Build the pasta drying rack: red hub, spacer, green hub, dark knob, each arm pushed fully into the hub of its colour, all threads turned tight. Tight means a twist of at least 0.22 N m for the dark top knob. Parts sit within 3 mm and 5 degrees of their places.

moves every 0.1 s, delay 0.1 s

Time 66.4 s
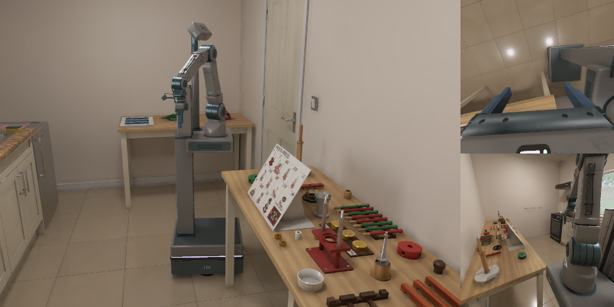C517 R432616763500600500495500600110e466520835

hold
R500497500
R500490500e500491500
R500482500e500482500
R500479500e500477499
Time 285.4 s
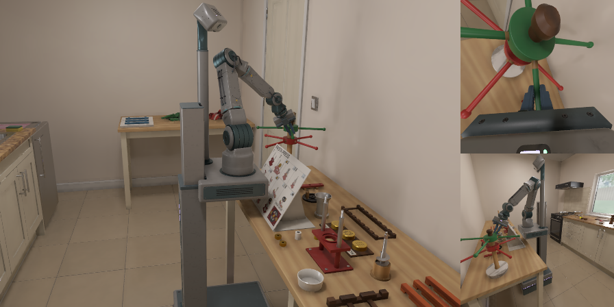C517 R586624752554582520584447490011e494525704

R499501501503499538500e562484489
R498501502504499545500
R496499505505500545500
R496498504505501545500
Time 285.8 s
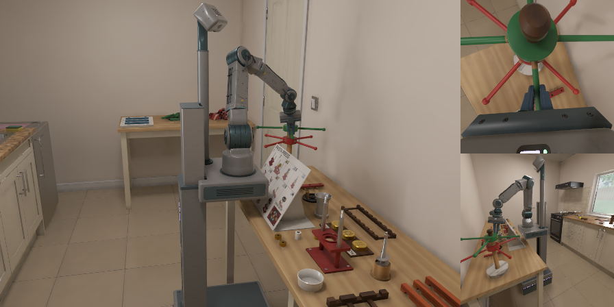C517 R584624752509597524599493490011e510522702

R497498503506501546500e565527522
R497497503505501546500
R499499503503501524500
R502501502500501490500
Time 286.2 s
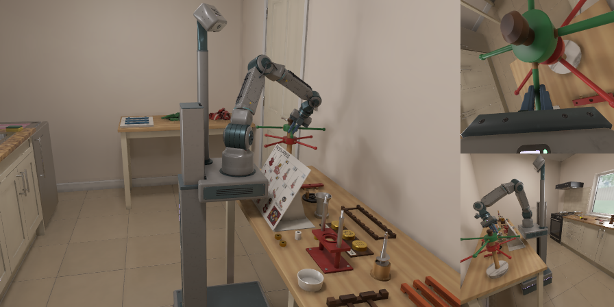C517 R584623753451581531584554492011e539533709

R501502501497501463500
R502501501496501454500e433472480
R505501502496500454500
R505501502496499454500
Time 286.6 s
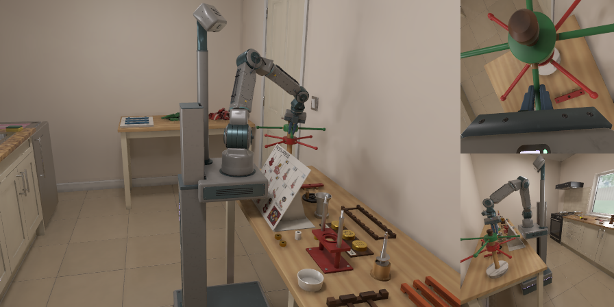C517 R584624753495596527599509489011e522525705

R505500502496499454500
R505499502496499454500
R502498502
R499500503501499506500
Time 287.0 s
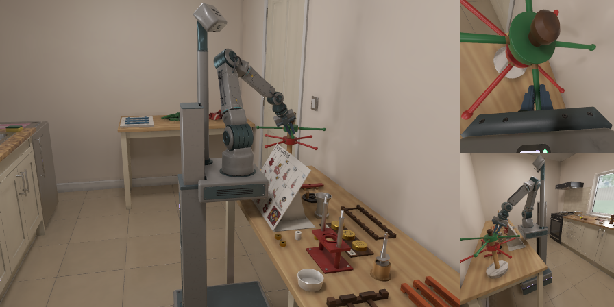C517 R586624753552583520585448490011e495525705

R499502501503499533500e557481488
R498501501504499544500
R496499503505500544500
R495498504505501545500
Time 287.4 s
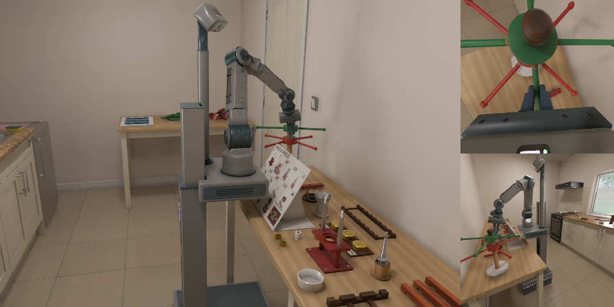C517 R585624753513596523599489490011e508523703

R496498503505501546500e564525522
R497498503505501547500
R498498503504501533500
R501500502501501500500
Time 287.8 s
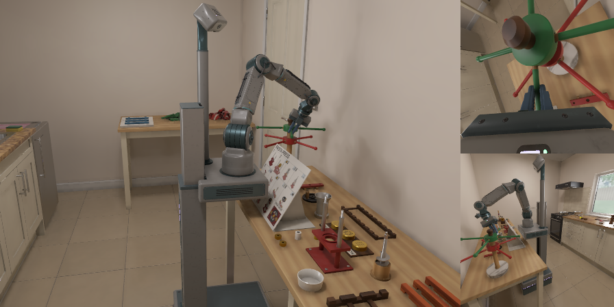C517 R583623754452582531584553492011e538533710

R502502501498501469500
R502502501496501455500
R504502502496500453500e433477482
R505501502496499453500e432488488
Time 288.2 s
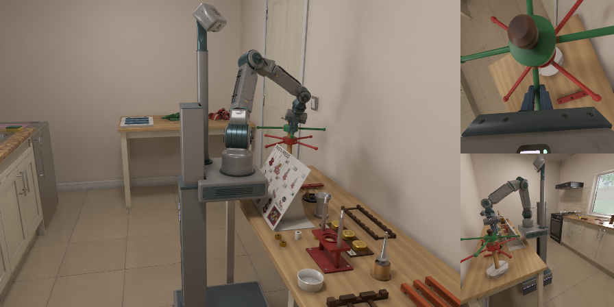C517 R584624754490596527598513489011e524526706

R505500502496500453500
R505500502496500453500
R503498503497499466500
R500500503500499499500
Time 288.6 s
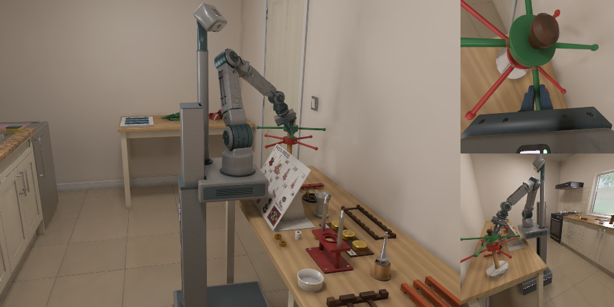C517 R586623754553582519585448490011e490528707

R499502503503499530500
R498502502504499544500
R496500504505499545500
R495499505505500545500e564513514
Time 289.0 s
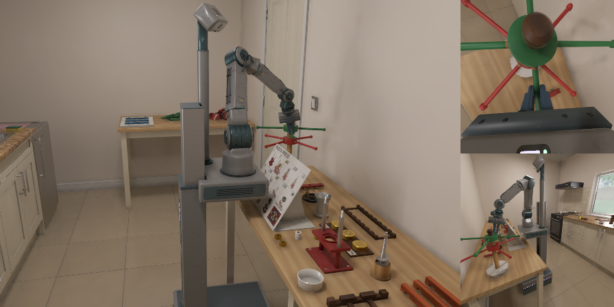C517 R585624754508597524599495490011e514523703

R496498504505501546500
R497498503505501547500
R498498503504501536500
R501501502501501504500
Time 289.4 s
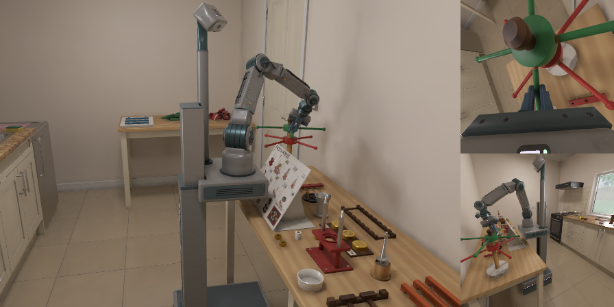C517 R583623755456584530587549491011e534530708

R501502502498501472500
R501502502496501456500e435471483
R503501502497500458500
R503501502499499475500
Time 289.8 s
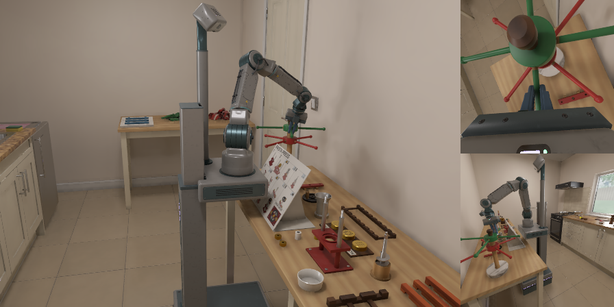C517 R584623755494596527599509489011e519525704

R501501502500499490500
hold
hold
R500501502500500500517
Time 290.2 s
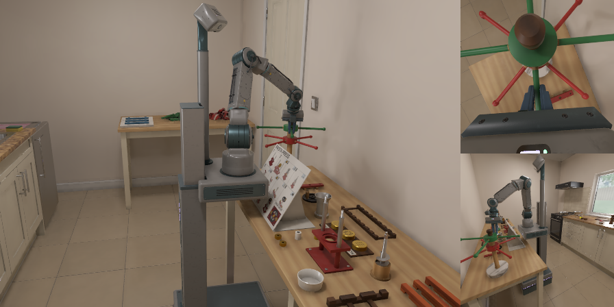C517 R585623755502597526599501490011e516523703

hold
hold
hold
R500497498
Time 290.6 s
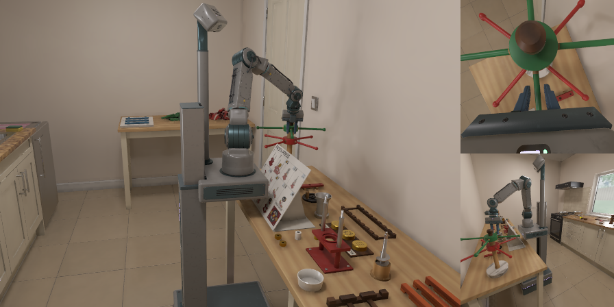C517 R585624756502597526599501490028e516524704

R500485495
R499469492502500499532
R499450492509500499500
R499437495515500499500
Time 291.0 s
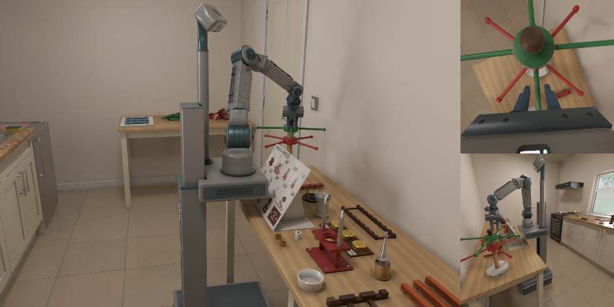C517 R584615754503596528599500490045e515521699

R501431499520500499500
R501434503522500498500
R500447504520500498500
R500463503514500499500
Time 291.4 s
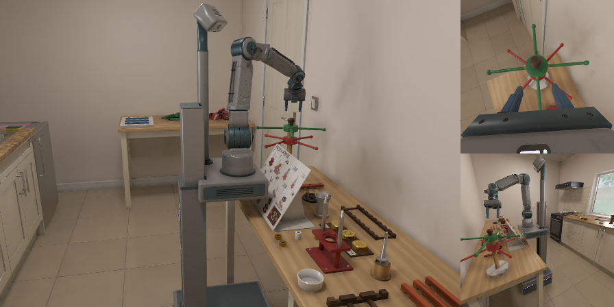C517 R585588754506584554599500490060e515511675

R500481502507500500500
hold
R500500501
hold
